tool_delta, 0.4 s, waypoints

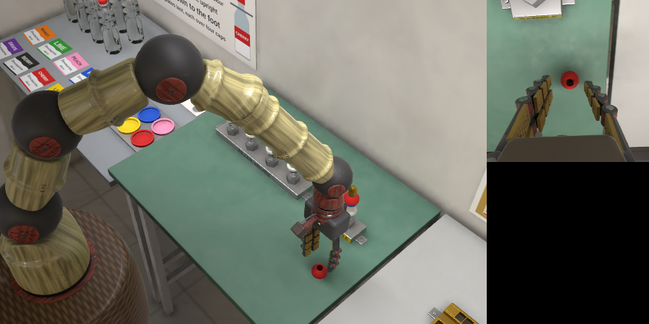R 151 1137 773, -1 100 1, 64 1 -77, 55. Base. Camera 1203, -2 73 69, 100 3 0

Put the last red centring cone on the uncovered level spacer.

R497505513499500500500 B500500500
